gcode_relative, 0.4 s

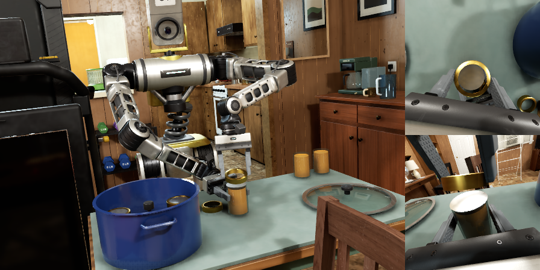R 456 74 75, 96 22 -18, 23 -97 0, 65. L 466 73 150, 21 -6 -98, -28 -96 0, 70. Base. Camera 1526 -345 492, -94 28 -18, 30 95 -9

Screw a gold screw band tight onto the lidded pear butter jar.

T1 G91 G1 X0.0 Y0.0 Z0.0 A0.0 B0.0 C0.0 S59.6
T2 G91 G1 X-0.2 Y0.4 Z-14.9 A0.0 B-0.2 C0.0 S54.9
